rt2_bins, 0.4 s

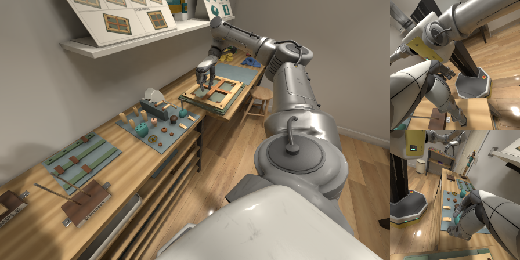R 571 -482 170, -21 11 -97, 7 99 9, 14, tips 15 29 134, 16 73 136, 6 47 80, -11 44 71. L 306 363 218, 0 0 -100, 71 71 0, 104, tips 9 10 133, 25 -112 135, 6 -113 135, -11 -113 131. Base. Head -38 46. Camera 116 -47 501, 54 -43 -72, -62 -78 0

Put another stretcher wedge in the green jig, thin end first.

0 128 128 128 128 128 128 220 128 128 128 128 128 128 128 128 128 128 128 128 128 128 128 128 128 128 0 128 128 128 128 128 128 128 128 128 128 128 128 111 173 129 128 128
